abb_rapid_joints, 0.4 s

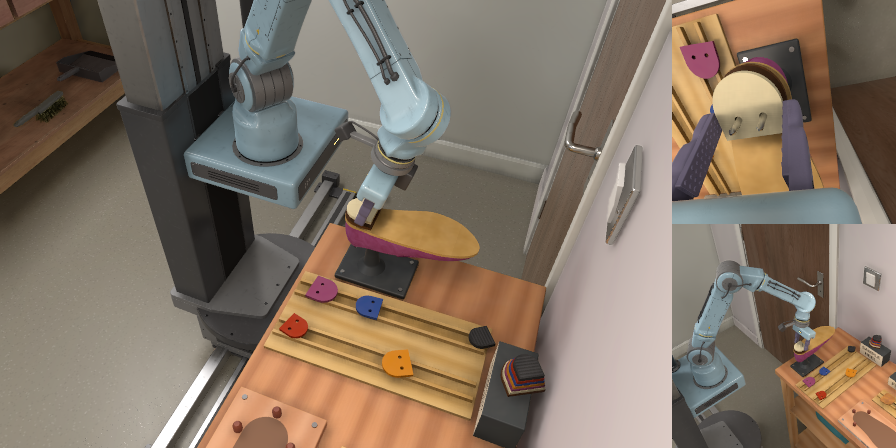R joints 33 24 1 104 -32 78 -49, 411 -252 979, -28 0 -96, -1 100 1, 51. Torso joints 468. Base. Camera 630 -936 1635, -27 65 -71, 92 39 1
MoveAbsJ [33.0,24.1,1.5,104.5,-31.8,77.9,-48.8], vmax, fine, tool0;
g_MoveTo 51.3;
Set_torso [468.3];
Set_base [0.0,0.0,0.0];

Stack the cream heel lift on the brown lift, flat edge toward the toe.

MoveAbsJ [33.0,24.7,1.4,105.1,-31.4,76.4,-48.1], vmax, fine, tool0;
g_MoveTo 41.5;
Set_base [0.0,-0.2,0.0];
